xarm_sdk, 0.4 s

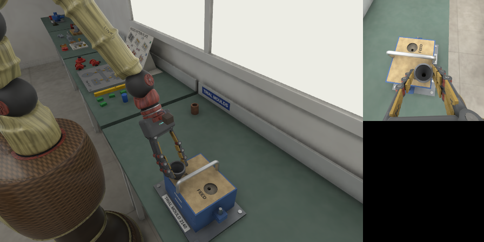R 240 -485 1003, -8 -48 -87, -99 17 0, 52. Camera -99 -801 1524, 62 51 -60, 61 -79 -5
arm.set_servo_cartesian([239.8, -484.7, 1002.7, 179.9, -29.3, -99.8])
arm.set_gripper_position(335)

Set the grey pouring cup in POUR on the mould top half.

arm.set_servo_cartesian([240.8, -480.1, 995.4, 180.0, -33.0, -99.8])
arm.set_gripper_position(286)
